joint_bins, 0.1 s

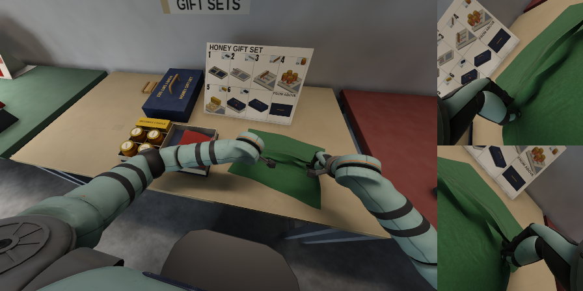R joints 24 47 -22 125 55 -102 81, 469 -244 12, 1 0 -100, 100 -7 1, 0, tips 12 34 104, 17 37 104, 3 39 105. L joints 58 21 -57 104 55 -115 109, 484 -14 12, 0 0 -100, -100 6 0, 0, tips 13 -28 104, 18 -39 105, 3 -39 104. Torso joints 201. Base. Camera 160 18 512, 56 16 -81, 22 -97 -4

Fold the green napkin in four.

128 128 128 128 128 128 128 0 127 121 131 129 136 131 128 134 130 128 128 128 128 128 128 128 1 128 128 128 128 128 128 128 128 128 128 128 128 128
